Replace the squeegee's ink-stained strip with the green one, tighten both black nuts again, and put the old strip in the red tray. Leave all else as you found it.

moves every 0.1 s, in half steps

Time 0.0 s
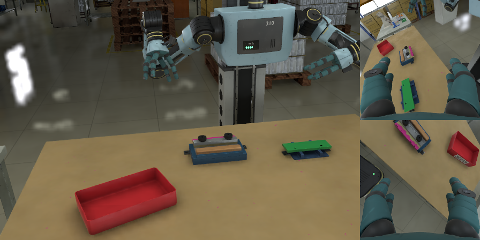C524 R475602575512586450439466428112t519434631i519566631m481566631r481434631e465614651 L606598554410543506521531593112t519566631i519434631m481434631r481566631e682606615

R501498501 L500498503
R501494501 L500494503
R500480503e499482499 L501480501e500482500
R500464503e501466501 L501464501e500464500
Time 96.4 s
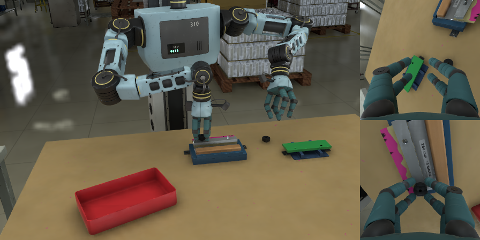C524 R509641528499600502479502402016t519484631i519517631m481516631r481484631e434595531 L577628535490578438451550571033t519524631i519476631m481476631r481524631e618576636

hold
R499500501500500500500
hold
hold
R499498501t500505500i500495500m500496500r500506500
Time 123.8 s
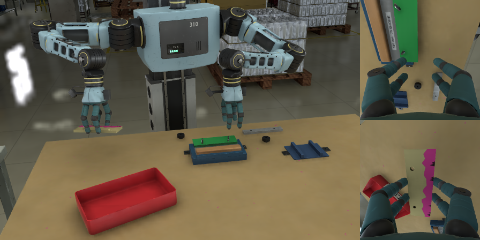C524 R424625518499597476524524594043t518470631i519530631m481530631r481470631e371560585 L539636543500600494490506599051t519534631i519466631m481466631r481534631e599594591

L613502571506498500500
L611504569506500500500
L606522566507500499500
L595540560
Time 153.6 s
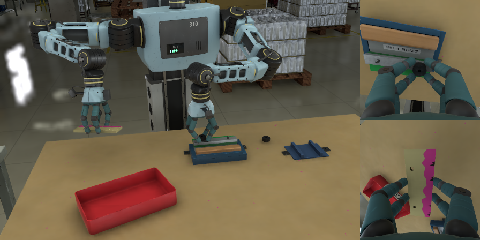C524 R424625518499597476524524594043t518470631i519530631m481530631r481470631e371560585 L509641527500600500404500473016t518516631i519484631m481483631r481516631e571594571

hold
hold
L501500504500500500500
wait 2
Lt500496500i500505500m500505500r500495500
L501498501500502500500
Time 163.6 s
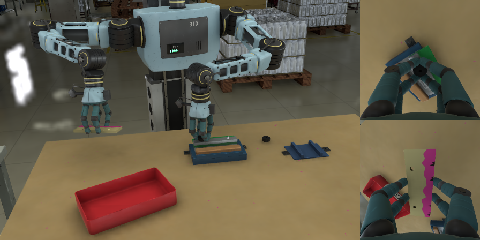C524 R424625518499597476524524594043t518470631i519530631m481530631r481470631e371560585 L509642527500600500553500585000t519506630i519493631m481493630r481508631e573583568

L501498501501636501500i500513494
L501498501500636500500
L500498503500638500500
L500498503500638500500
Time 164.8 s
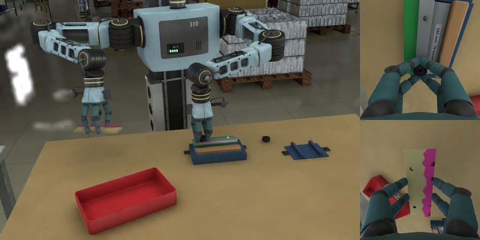C524 R424625518499597476524524594043t518470631i519530631m481530631r481470631e371560585 L509642527501600500509500400000t519506630i519493631m481493630r481508631e574576567

L500498503500636500500
L500498503500636500500
L500498503500636500500
L500498503500612500500
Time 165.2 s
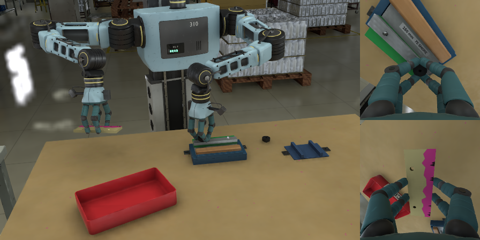C524 R424625518499597476524524594043t518470631i519530631m481530631r481470631e371560585 L509642527501600500433500426000t519506630i519493631m481493630r481508631e574575566

L500498503500568500500
hold
hold
hold
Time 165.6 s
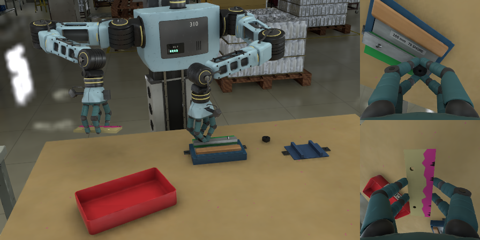C524 R424625518499597476524524594043t518470631i519530631m481530631r481470631e371560585 L509642527501600500419500441000t519506630i519493631m481493630r481507631e573575566

L500498503500500500500
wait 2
L500496503500494500500t500495497i500511494m500510495r500489494
L500496503500488500500t500501499i500503497m500503498r500497497e499494499
L500496503500460500500t500508500i500494499m500494500r500506499
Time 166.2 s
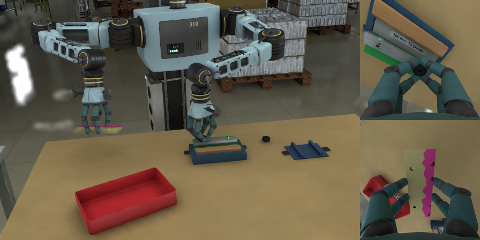C524 R424625518499597476524524594043t518470631i519530631m481530631r481470631e371560585 L509642527501600500421501439000t519506630i519493631m481492630r481508630e573574566

L500496503499420501500t499510501i500491500m500492500r500508500
L500496503499384501500t499509502i500490501m500492501r500508501
L503498503499368499500t500504501i500492501m500494500e499508501
L503500503499364499500m500498500
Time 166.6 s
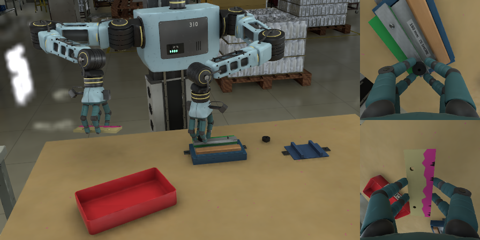C524 R424625518499597476524524594043t518470631i519530631m481530631r481470631e371560585 L509642527500600500468500405016t518516631i519484631m481484631r481516631e574575567

L501500501499362499500i500499500r500501500
L500500503499362501500i500501500m500501500e497508500
L501500501499362501500i500502500
L503498503499364501500
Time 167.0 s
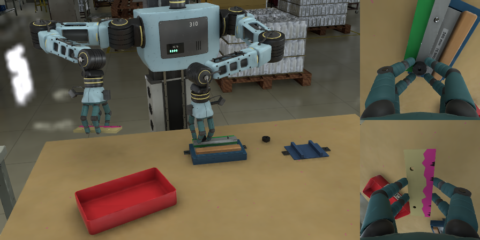C524 R424625518499597476524524594043t518470631i519530631m481530631r481470631e371560585 L509642527501600500549499413017t519516631i519483631m481483631r481516631e574577567

L503498503500364500500
L503498503500362500500e499510501
L500500503500362500500
L501500501499362499500
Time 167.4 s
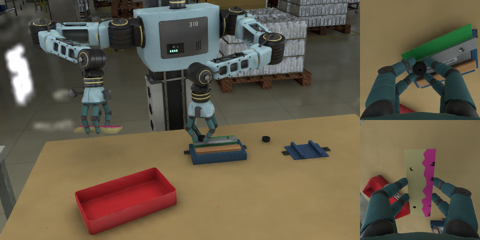C524 R424625518499597476524524594043t518470631i519530631m481530631r481470631e371560585 L509642527501600500598499478016t519516631i519484631m481484631r481516631e574579567

L500500503499364499500
L501500501497362500500e496512501
L500500503499362501500
L501498501499362501500
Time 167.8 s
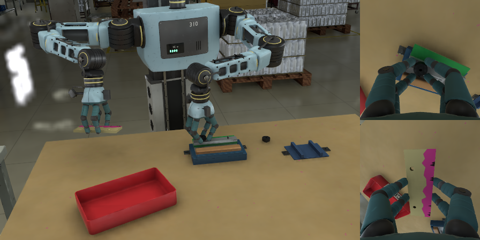C524 R424625518499597476524524594043t518470631i519530631m481530631r481470631e371560585 L509642527501600500582499558016t519516631i519484631m481484631r481516631e573581568

L503498503499364501500
L503498503499364499500e497514503
L503498503499364499500
L500500503497362500500
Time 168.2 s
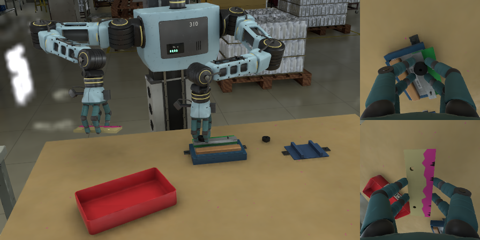C524 R424625518499597476524524594043t518470631i519530631m481530631r481470631e371560585 L509642527501600500512499599016t519516631i519484631m481484631r481516631e573584568

L500500503497362500500
L500500503499362501500e497518506
L501498501499364501500
L503500503499364501500
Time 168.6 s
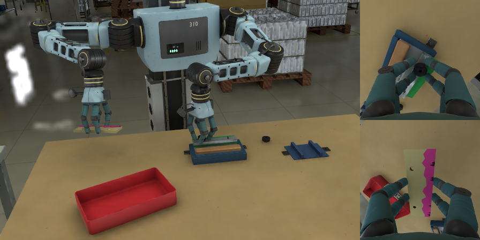C524 R424625518499597476524524594043t518470631i519530631m481530631r481470631e371560585 L509642527500600500435500576016t519516631i519484631m481484631r481516631e573588570

L503500503499362499500
L500500503499362499500e491520505
L500498503499362499500
L500498503499388499500
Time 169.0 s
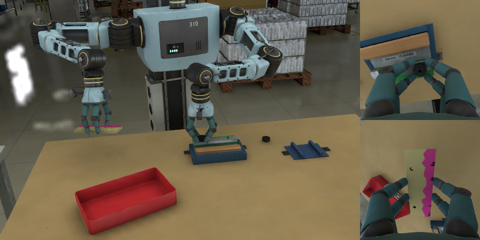C524 R424625518499597476524524594043t518470631i519530631m481530631r481470631e371560585 L509642527501600500400501502016t519516631i519484631m481484631r481516631e572592571

L501498501499432499500
hold
hold
L501498501499500501500
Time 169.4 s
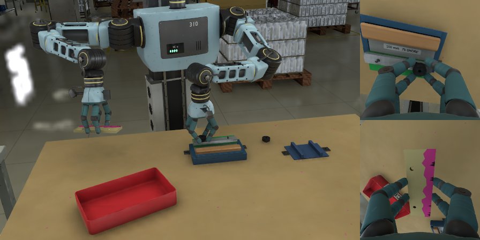C524 R424625518499597476524524594043t518470631i519530631m481530631r481470631e371560585 L509642527501600500404501472016t519516631i519484631m481484631r481516631e571593571

hold
hold
L501500504
hold
